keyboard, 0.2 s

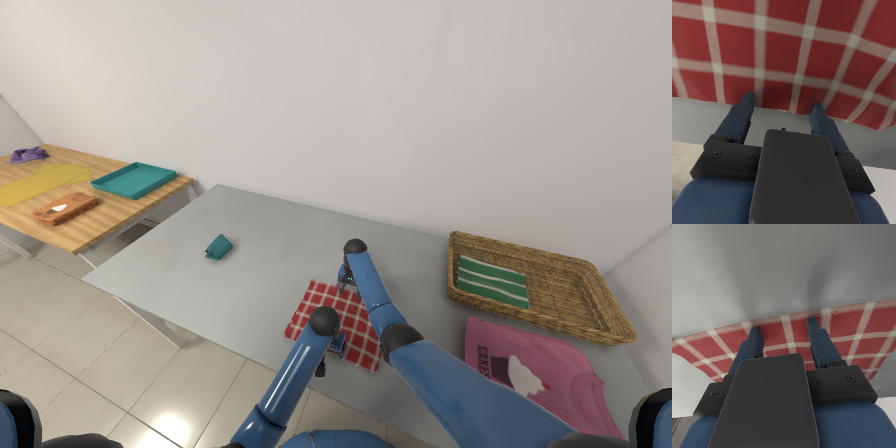R 55 785 472, -5 99 -13, 94 0 -35, 60. L -23 779 269, 2 100 7, 94 0 -34, 76. Base. Head 0 42. Camera 1601, 0 67 74, 100 0 0

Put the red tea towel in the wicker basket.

-
